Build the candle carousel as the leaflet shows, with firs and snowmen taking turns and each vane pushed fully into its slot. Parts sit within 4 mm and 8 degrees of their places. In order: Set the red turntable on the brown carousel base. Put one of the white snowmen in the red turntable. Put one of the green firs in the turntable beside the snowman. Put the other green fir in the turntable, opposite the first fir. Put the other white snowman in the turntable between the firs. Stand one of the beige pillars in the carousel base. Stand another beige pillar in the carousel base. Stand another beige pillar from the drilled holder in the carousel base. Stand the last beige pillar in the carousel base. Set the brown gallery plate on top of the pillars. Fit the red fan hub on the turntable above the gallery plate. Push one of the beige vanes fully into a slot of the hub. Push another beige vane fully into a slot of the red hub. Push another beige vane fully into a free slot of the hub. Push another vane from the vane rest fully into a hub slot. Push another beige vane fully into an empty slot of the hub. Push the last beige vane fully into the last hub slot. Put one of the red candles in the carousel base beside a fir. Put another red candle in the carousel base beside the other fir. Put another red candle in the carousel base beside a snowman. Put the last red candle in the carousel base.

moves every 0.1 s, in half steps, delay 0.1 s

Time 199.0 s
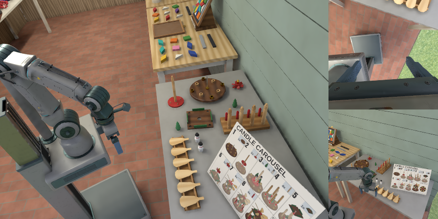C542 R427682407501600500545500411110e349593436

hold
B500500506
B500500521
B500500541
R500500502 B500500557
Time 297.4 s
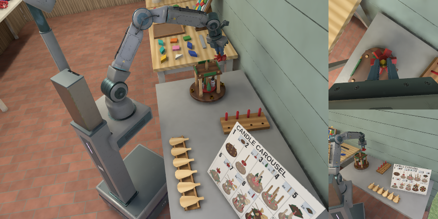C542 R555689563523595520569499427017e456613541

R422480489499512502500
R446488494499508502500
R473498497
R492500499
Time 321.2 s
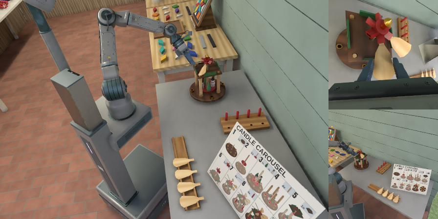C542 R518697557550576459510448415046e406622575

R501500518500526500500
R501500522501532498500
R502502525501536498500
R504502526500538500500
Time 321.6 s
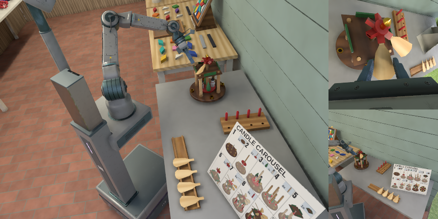C542 R518697561542576451494448415046e408628580

R507502525500538500500
R507500523500536500500
R505500518500528500500e535538520
R506500511500520500500
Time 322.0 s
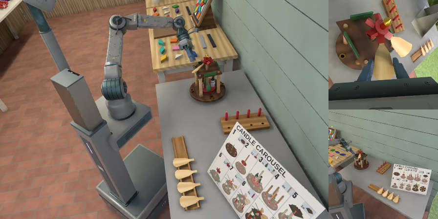C542 R518697566527576441472448419046e415637586

R504500506
hold
hold
R503502503500500500512
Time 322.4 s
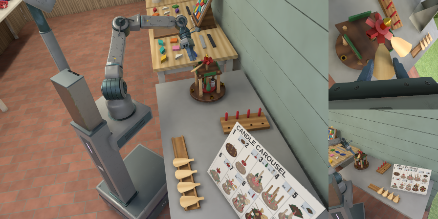C542 R519697568524576440467448421046e419641588

R504504506
R505504504
hold
hold
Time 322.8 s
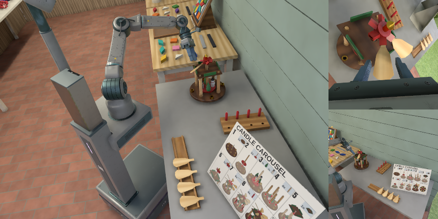C542 R519698568524576440467448421058e420642588

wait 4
R495486511
R491470520
R485460509504498500500
R483460484507496499500
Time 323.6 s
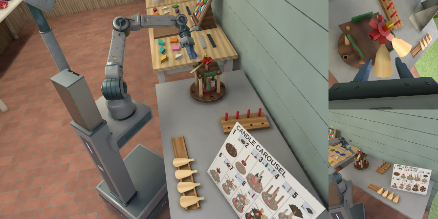C542 R518695570524576440467448421058e419641588

R478462446511492500500
R475468417513488501500
R474478397515486500500
R474490390515488500500e463426436
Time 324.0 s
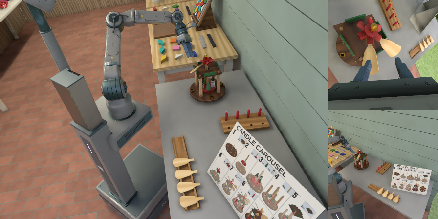C542 R514688561527580447472454416058e412629581

R474504390513488501500e474436436
R479514390513488501500e484438432
R479524390513488501500e495440428
R479528390513490501500
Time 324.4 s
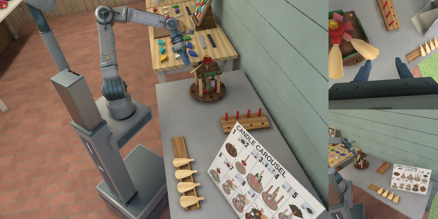C542 R509688539531585458480462410058e406614567

R480534393513490501500
R481536395510490502497
R481540395510490502500
R481542395510492502500
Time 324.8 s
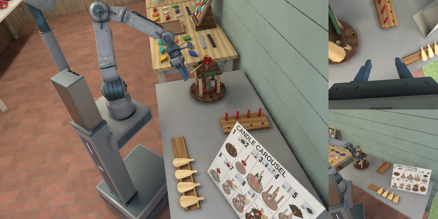C542 R505694516533589468487470405055e409603550

R479546394511492500500
R481546400511492500500
R485536421508494501500
R489526441504496502500
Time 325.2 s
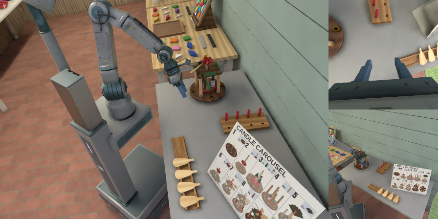C542 R501704495534591477493478403055e416595529

R492522455504496502500
R491522457504496502500
R493522456504496500500
R494520460
